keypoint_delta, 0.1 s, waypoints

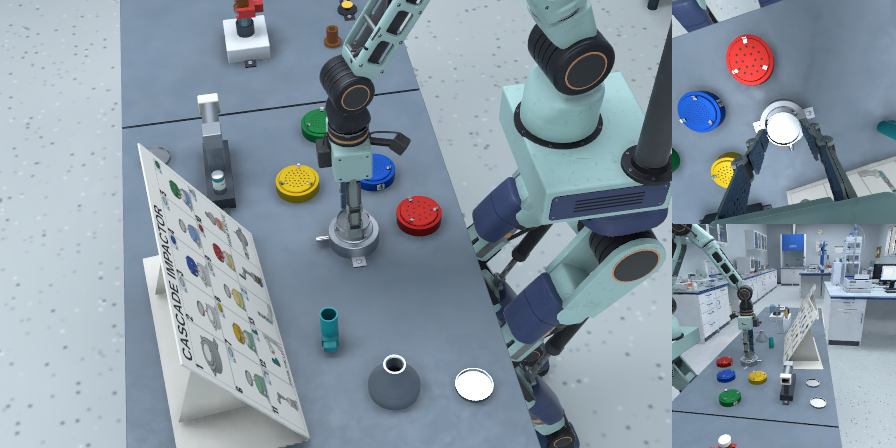R -15 1198 1103, 0 100 0, 15 0 -99, 57. Base. Camera 2068, -3 74 67, 100 3 0

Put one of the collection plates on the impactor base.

R500514500501500491499500509 B500500500
